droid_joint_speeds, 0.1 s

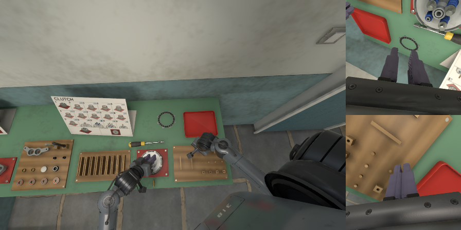R joints -31 4 2 101 -21 -67 100, 223 -238 873, 3 7 -100, 99 16 4, 4. L joints -3 21 -34 98 -44 -34 42, 339 -5 977, 20 -63 -75, 69 64 -35, 22. Torso joints 696. Base. Head -39 69. Camera 203 -36 1803, 28 -23 -93, -64 -77 0

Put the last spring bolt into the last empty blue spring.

[0.02, 0.03, 0.33, 0.13, -1.17, 0.12, -0.47, 1.00, 0.04, -0.06, 0.37, -0.43, -0.63, 1.24, 0.49, 0.77, -0.003, 0.000, 0.000, 0.00, 0.00, 0.00]
